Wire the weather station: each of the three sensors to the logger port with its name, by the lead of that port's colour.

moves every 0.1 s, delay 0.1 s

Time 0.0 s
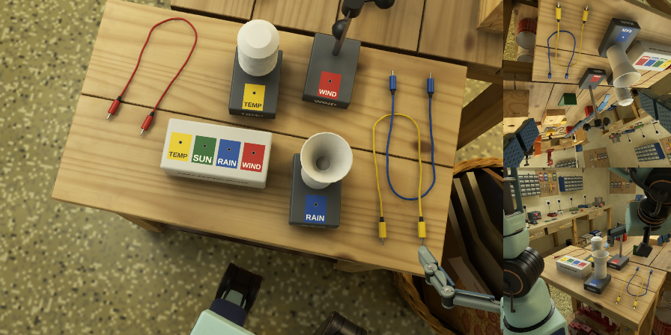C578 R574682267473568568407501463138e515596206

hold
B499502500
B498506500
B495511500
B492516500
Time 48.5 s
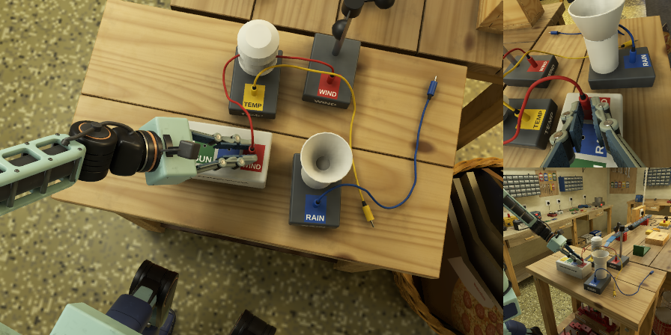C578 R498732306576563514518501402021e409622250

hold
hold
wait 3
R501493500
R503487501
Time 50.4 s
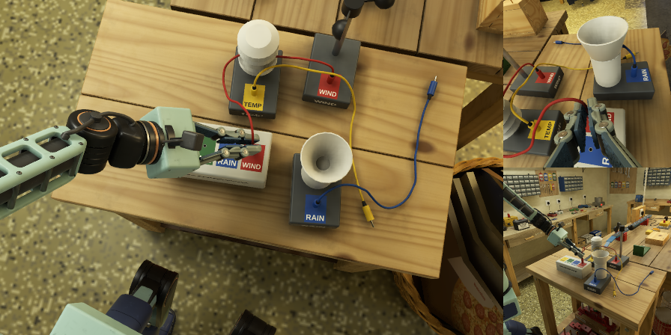C578 R500722307576563515518500402005e415615245

hold
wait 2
R500502500
R500504500
R500507500
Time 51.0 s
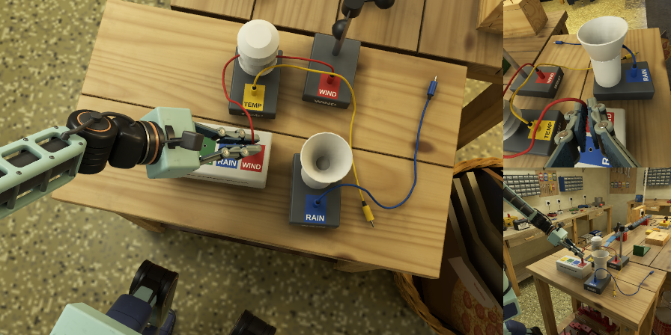C578 R500722307577562515518500402005e414615245

R500509500
R499511499
R499512499
R499511500
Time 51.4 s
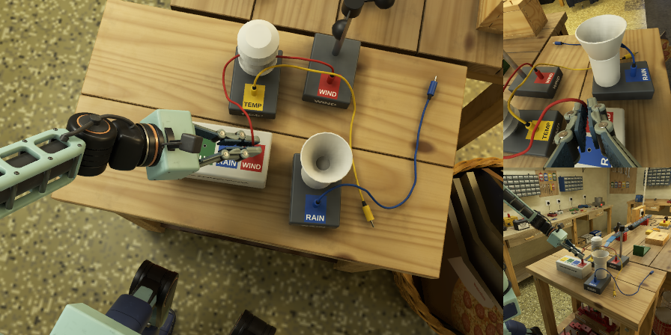C578 R500724307578561515518501402005e412617246

R498511499
R498513499
R499513499
R499512500
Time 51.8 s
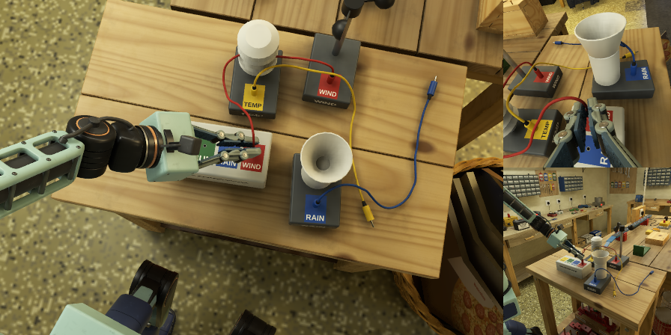C578 R500725307578561515518501402006e411618247

R500512500
R500513500
R500514500
hold
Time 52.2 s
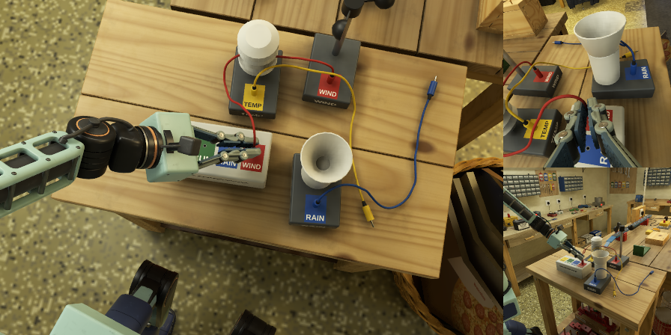C578 R500725307578560515518501402005e410619247

hold
R500509501
R501504503
R501501503
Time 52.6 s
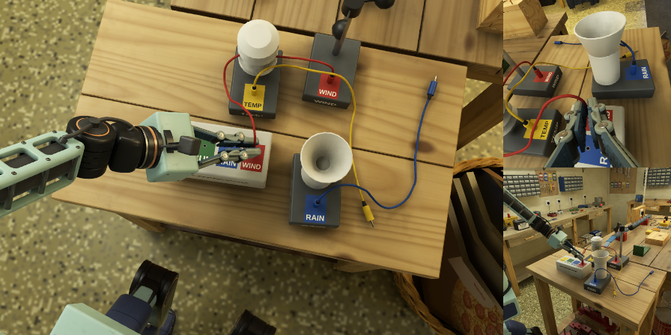C578 R500725307578562514518500402005e412618247

R501500503500500502518
R500499503
hold
hold
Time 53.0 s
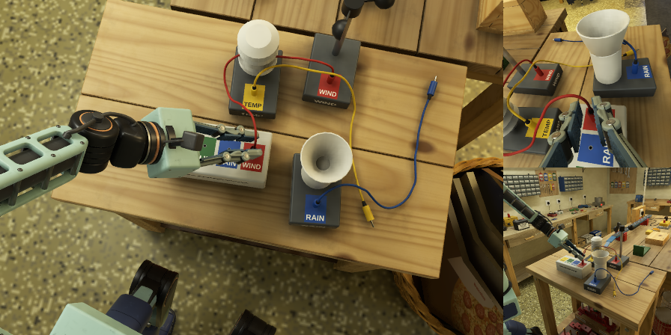C578 R500725308576563514518500402024e413617247

hold
hold
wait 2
R491492498
R484480497
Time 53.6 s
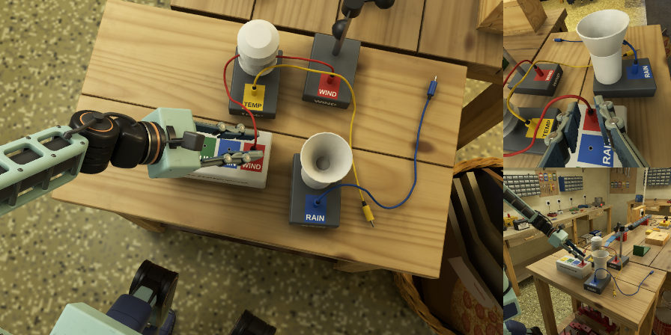C578 R499724307577563514518500402024e414616245

R487465498
R499456500
R521457505
R542466509
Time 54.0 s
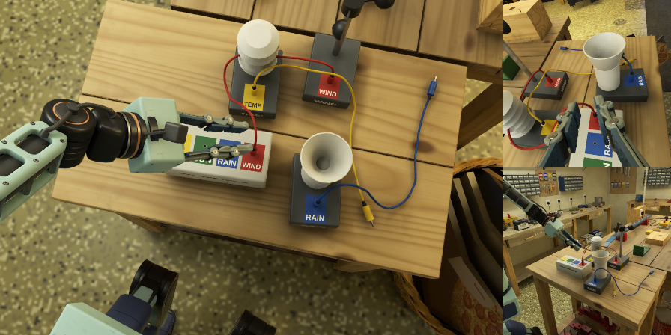C578 R499707308576563515519501402024e425605234

R555477513502502501500
R557484513505504504500
R550491511510509509500
R540496509515514513500
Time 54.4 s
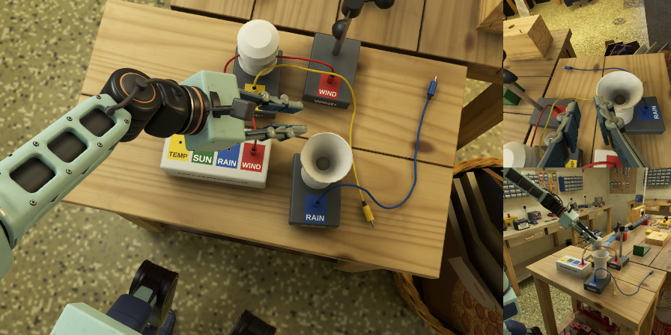C578 R521699312572568514511509401024e437603238

R536498508517517515500
R534499508517518516500
R533500508517518516500
R534501508517519515500
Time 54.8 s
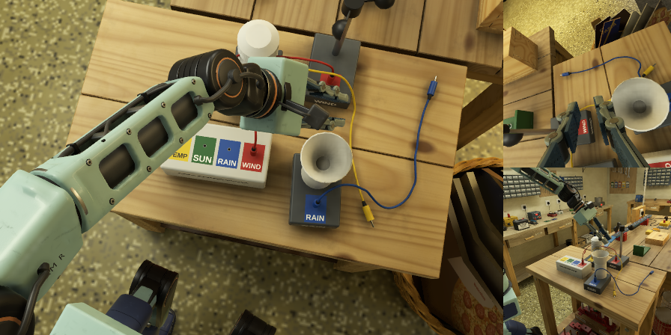C578 R537699316559580514479532408024e449603243

R533502508516519515500
R533503508516519515500
R533505507516519514500
R533507507517520513500
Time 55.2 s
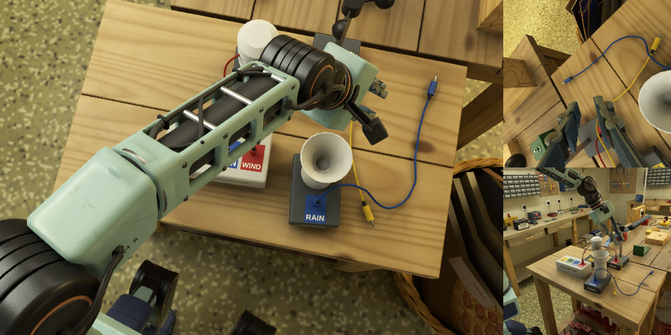C578 R551700319545587519446543428024e461605249

R532510508517520513500
R531513507517520513500
R530516507518520513500
R527518506518520513520
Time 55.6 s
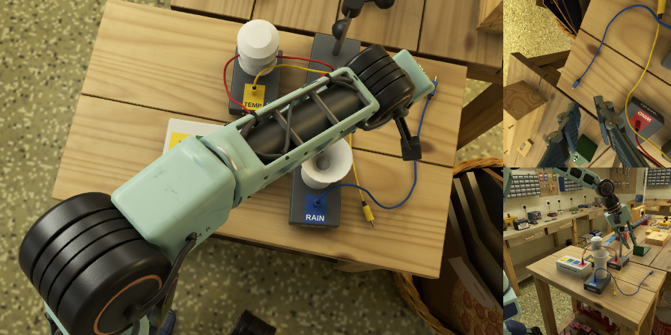C578 R564706322535589529420544460024e474610254

R525521505518520513500
R523523506518519512500
R521526505519519513500
R518526505519518513500
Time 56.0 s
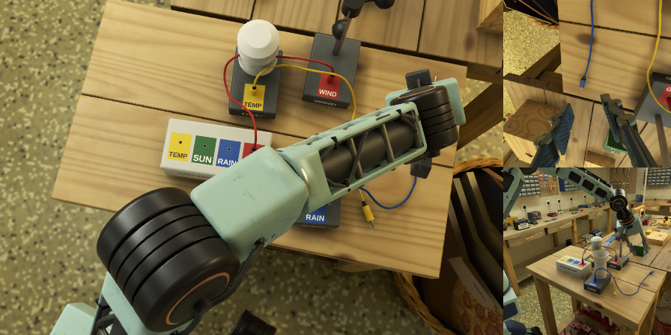C578 R575716325528585543406533497044e488615255

R517527505519517514500
R515529507519517514500
R515532509518516514500
R512534510516513513500
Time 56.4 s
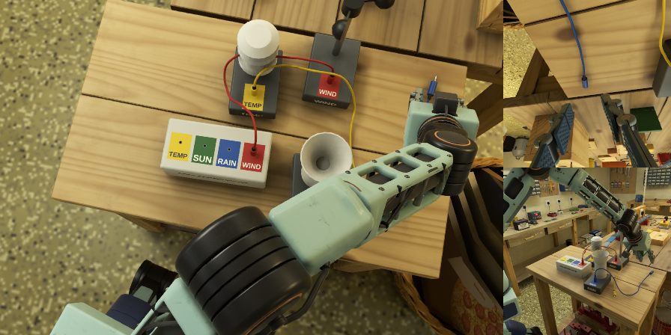C578 R582728328525577559404510527044e503621252

R510532510511508508500
R505527509
R500515506
R499505502
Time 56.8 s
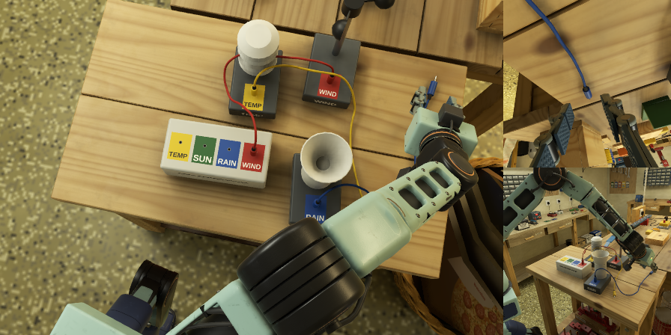C578 R585739331524572565406500534044e513629252

hold
hold
R501507505500500500483
R503513510
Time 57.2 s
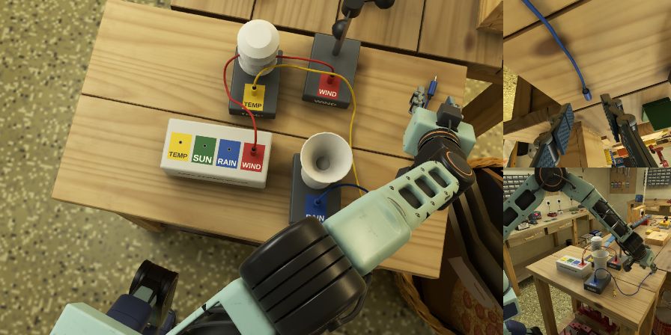C578 R585740332524572565406500534044e513630252

R504518514
R505517515
R504514512
R503510508
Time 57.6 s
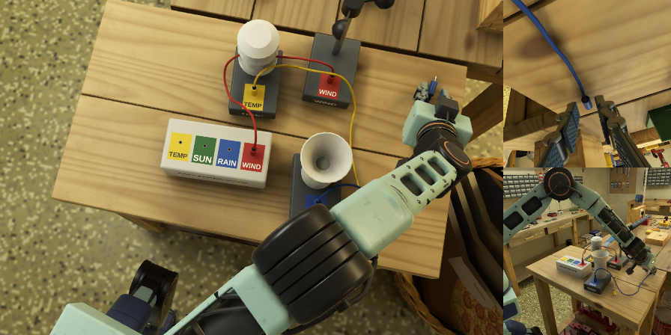C578 R587747338524573565406500534027e516637256

R502505504
R500503503500500500473
hold
hold
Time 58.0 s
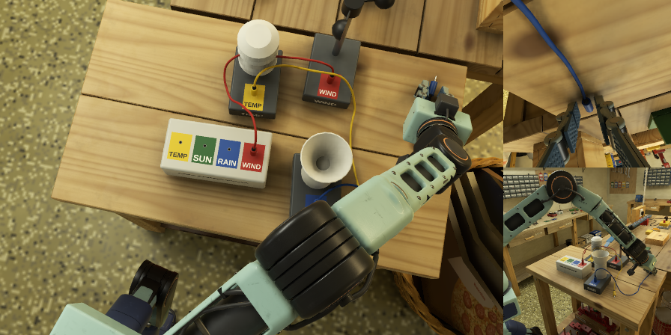C578 R587748339524572565406501534016e517638257

hold
hold
hold
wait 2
R497489497
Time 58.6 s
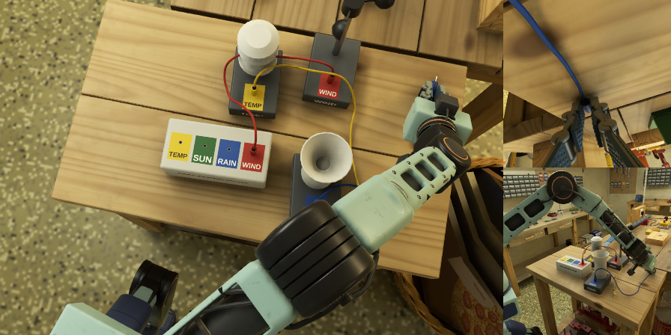C578 R588748339524572565406501534012e517638257

R495475492499500500500
R493459483498499497500
R489453476495496493500
R486454470490494486500
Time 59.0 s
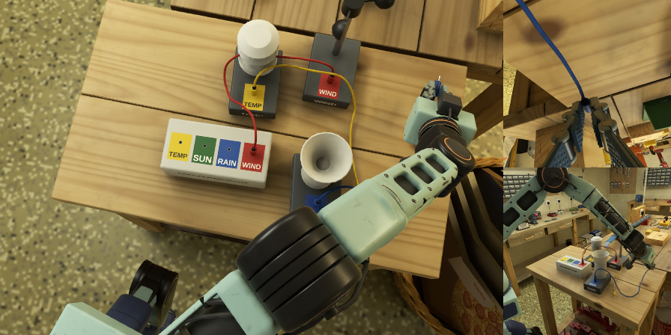C578 R584733332526573563406507532012e509626252

R485461468484492481500
R484467469480491479500
R485471468478491480500
R485474469478491483500
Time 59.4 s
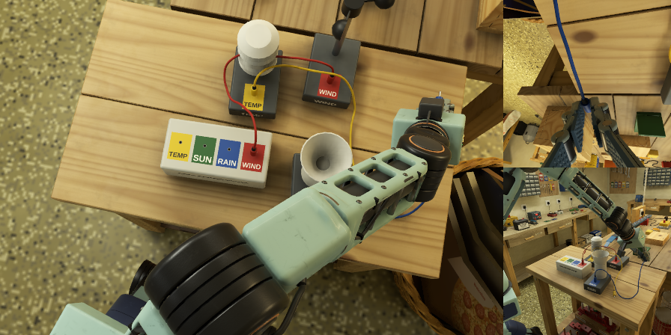C578 R578718319541578548409540514012e489611248

R485476470478491485500e449487506
R484477470477492488500e451491508
R482477469475491490500
R478477469474490492500
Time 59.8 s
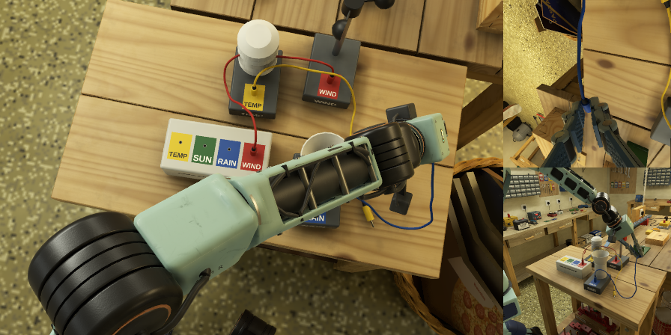C578 R570707306551582528418556486012e468606250

R474478468473489493500
R469480469472488495500
R463483471471488497500
R457487473471487499500
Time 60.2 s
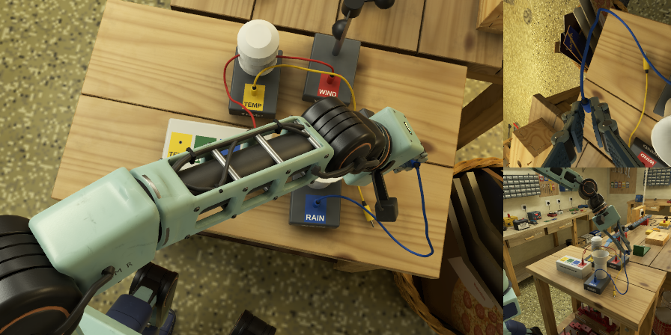C578 R557699293554584504428548450012e451604247

R452491477473486501500
R446496482475484502500
R440500489478481503500
R437505497481479503500
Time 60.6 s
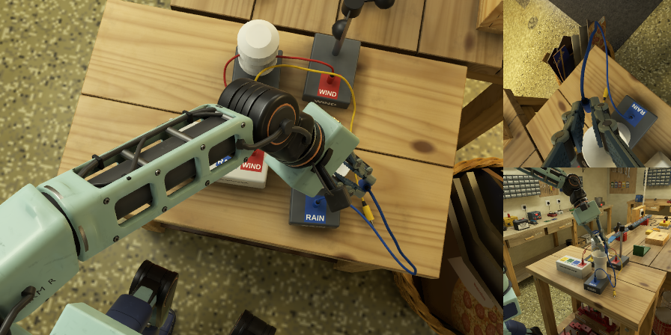C578 R534697286554584488444524421012e439602238

R438508505484478501500e472502481
R439511514487477498500e459510489
R441513523490476493500e455514493
R446516528492476490500
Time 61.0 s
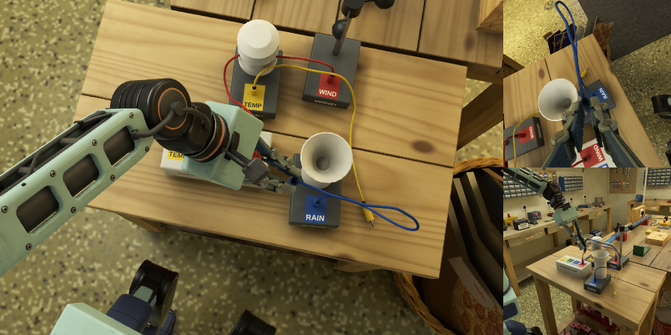C578 R508701291561579491475508404012e424605232

R449520532493475490500
R455525532495479491500
R462532530497483493500
R475535522498489496500
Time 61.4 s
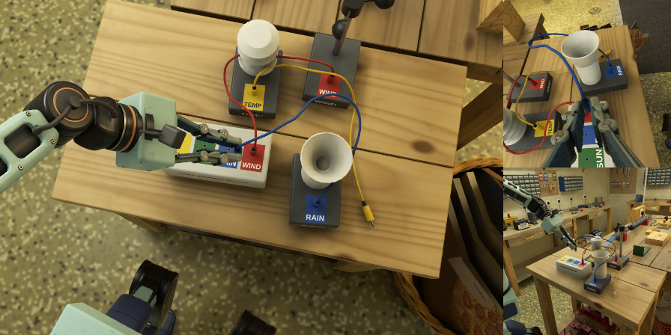C578 R489712305573568506506501400012e406616234

R491532511
R500521504
R502509501
hold
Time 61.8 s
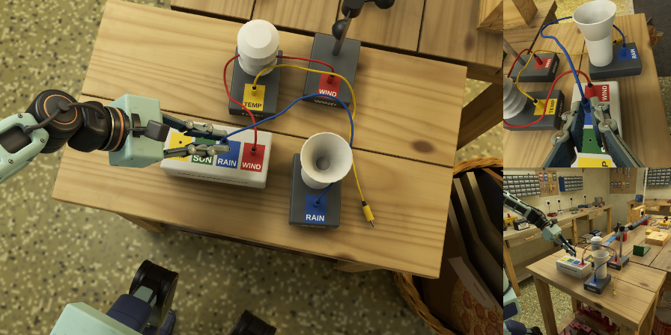C578 R487721308573568508510500401012e401622240

hold
hold
hold
hold
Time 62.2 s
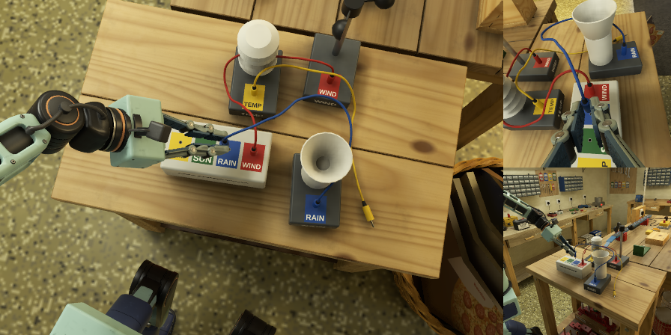C578 R487721308573568508510500401012e402622240

R499499501
hold
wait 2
R501500500
R503503500
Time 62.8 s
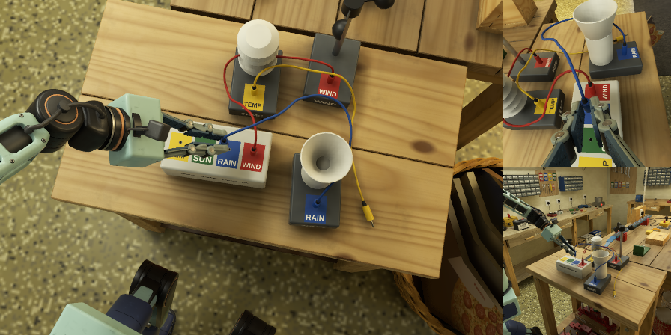C578 R486721308573568508510501401012e402622240

R505506500499499500500
R504507500
R502506500
R500507500
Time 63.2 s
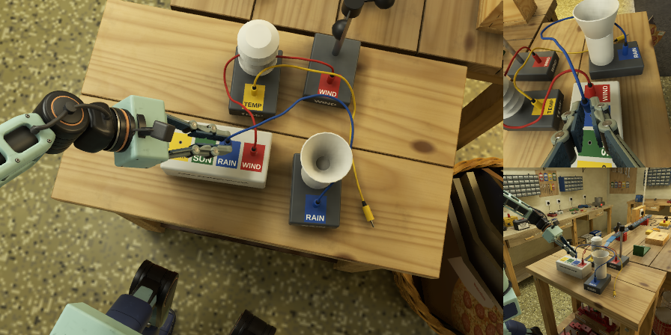C578 R488723308573568508511499401012e401623242

R499507500
R499507500
R500507499
R500507499
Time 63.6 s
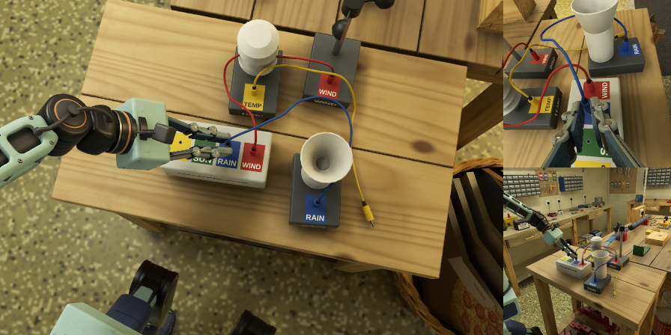C578 R488726308573568508511500401012e400625243

R500507499
R500508498
R500508498
R500507498499501500500
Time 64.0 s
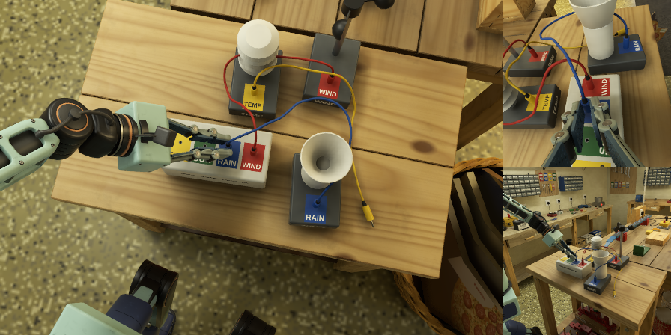C578 R488729308573568509512500401012e399627244

R500509498
R500510498
R501510498
R500509498
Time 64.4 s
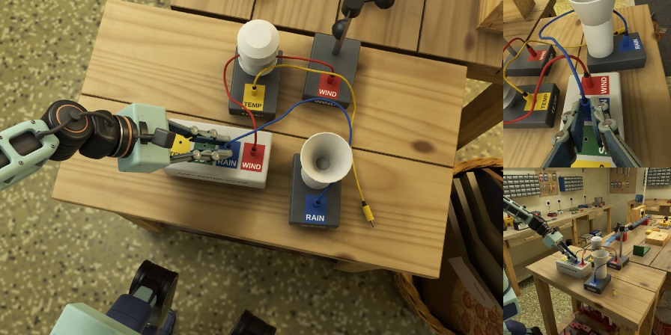C578 R488730308574567508511500401012e397629245

R500511498
R500512498
hold
R501509498
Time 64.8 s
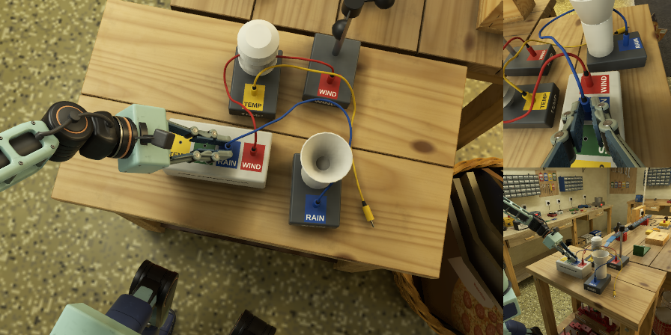C578 R488732308574566508511500401013e397630246

hold
hold
R500501501499500501500
R500501501499500502500
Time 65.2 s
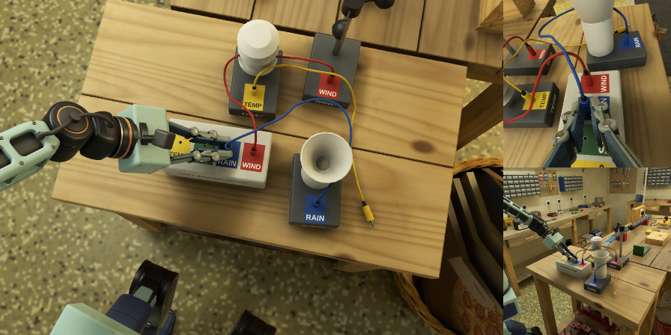C578 R488732308574566508511500401012e397630246

hold
R500500502500500501512
hold
hold
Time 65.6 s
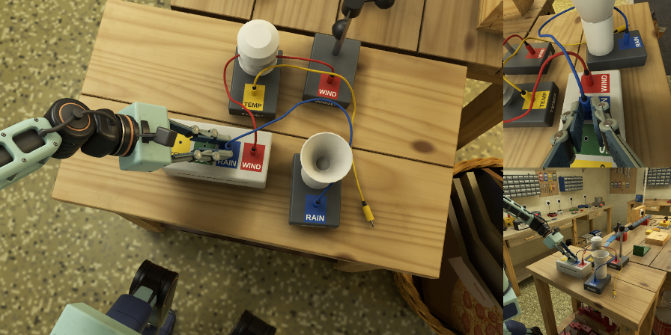C578 R488731309573568508511499401022e398629247

hold
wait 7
R501501499
hold
hold
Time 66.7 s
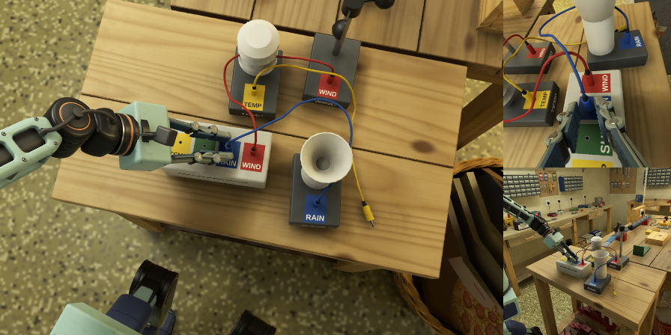C578 R488731309573568508511499401024e398629246

hold
R493490499
R488477498
R493461499
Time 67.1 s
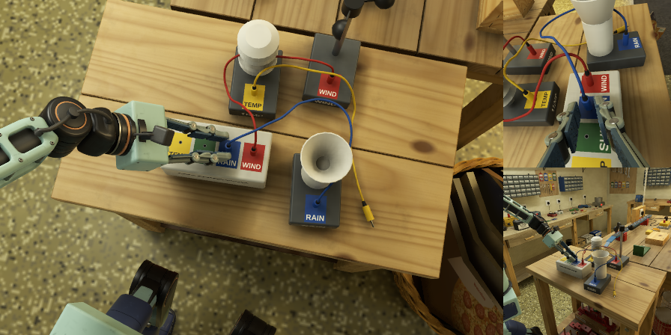C578 R485727308573568508511499401024e399626242

R505451500499500501500
R523452500493499503500
R538460500485498504500
R542471499478497505500
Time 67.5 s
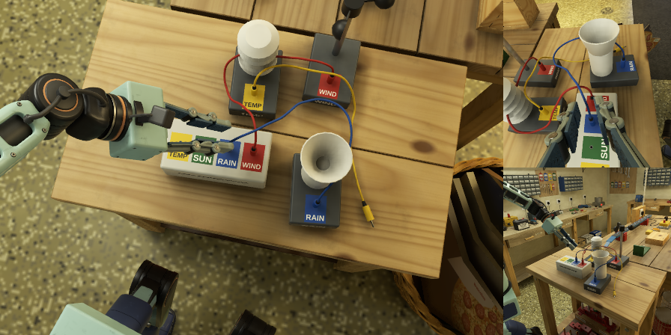C578 R493707308570571502513489401024e413613238

R538481496474495507500
R536487493473493510500
R537490492473492512500
R537493490475492515500
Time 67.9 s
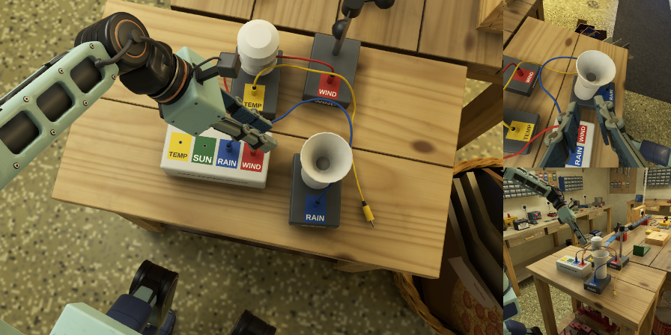C578 R510700305560577478526455414024e431610250

R537495489477491517500
R539497487479490518500
R539499486481490519500
R539500485482490521500
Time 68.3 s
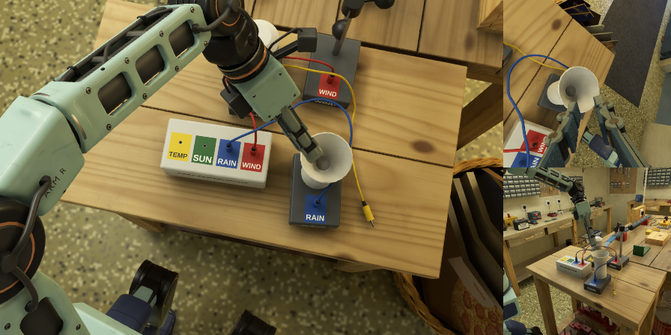C578 R526699300543581459551441437024e447614262

R540501485483489523500
R540501485485488524500
R540502485488489524516
R540505485491489526500
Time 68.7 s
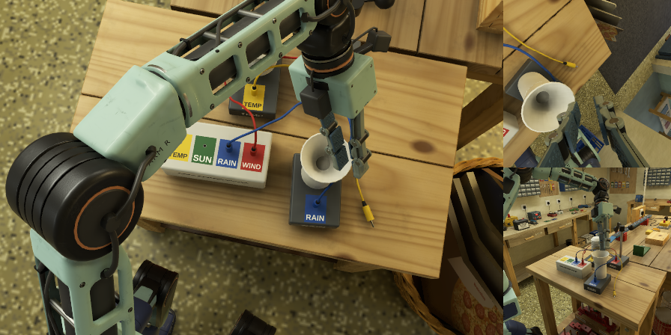C578 R543699293521581445578453460025e468622271

R540509487494489527500
R538517489498488527500
R534526493502489526500
R524541501504491520500
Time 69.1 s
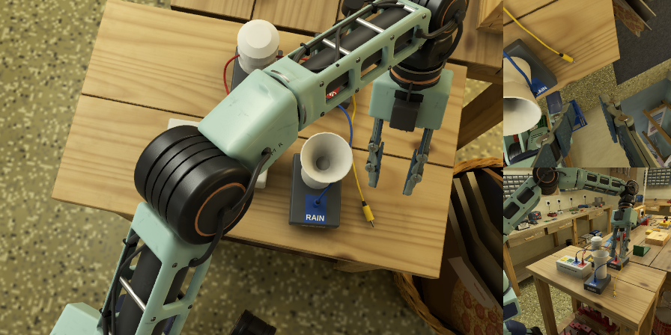C578 R559706289496582443596487475040e493635274

R513555507504494513500
R500560509503497506500e510527511
R494556506
R490544503
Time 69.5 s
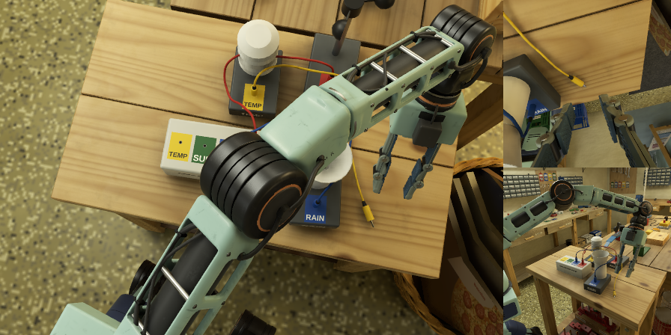C578 R561730291489583446598501480040e501648278

R491532500
R494515499
R498504500
hold
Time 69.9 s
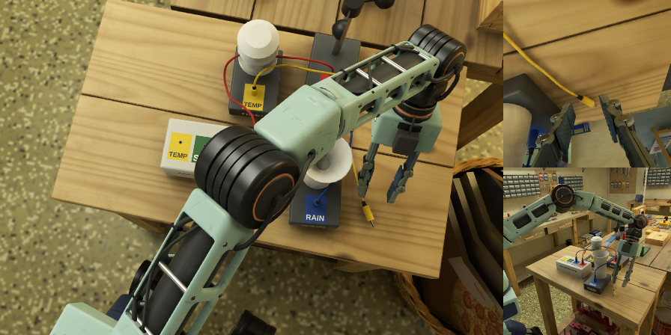C578 R558739291489584446598500481040e500649280

hold
hold
hold
R497504494500499500493
R494509489
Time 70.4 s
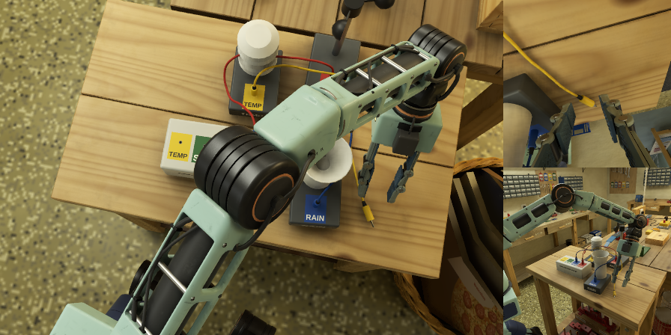C578 R558739290490584446598500481039e499648280

R493512487
R494514487501500499500
R496512490
R497509492
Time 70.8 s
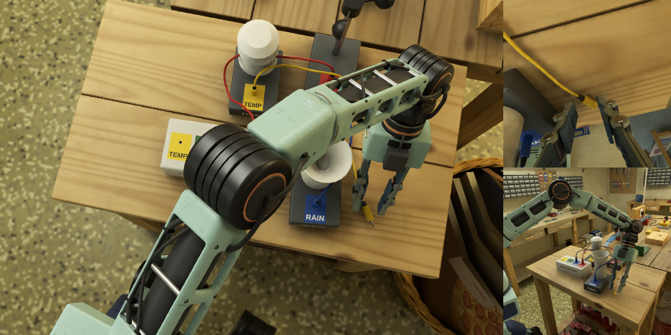C578 R555745285490584447598500482033e497645279

hold
hold
R500500500
R500500500500500500467
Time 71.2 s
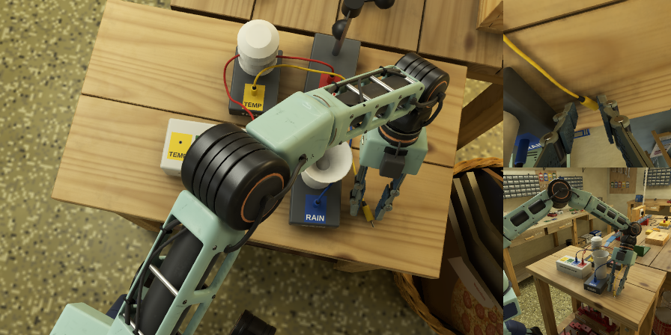C578 R555746284490584447598500482033e497645279

hold
hold
hold
hold
